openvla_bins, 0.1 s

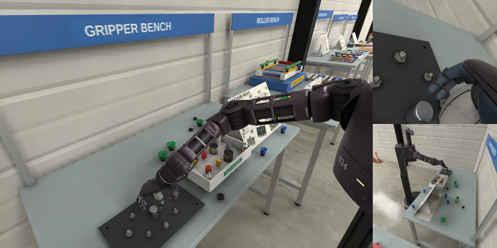R -117 281 677, 3 88 47, -100 0 7, 39, tips 13 14 104, 20 65 105, 5 65 105, -8 34 55, -18 33 50. Base. Camera 635, -3 -88 -47

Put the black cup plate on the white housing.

128 132 130 128 128 128 99 128 130 128 128 126 128 128 126 128 128 128 128 128 128 128 128 128 128
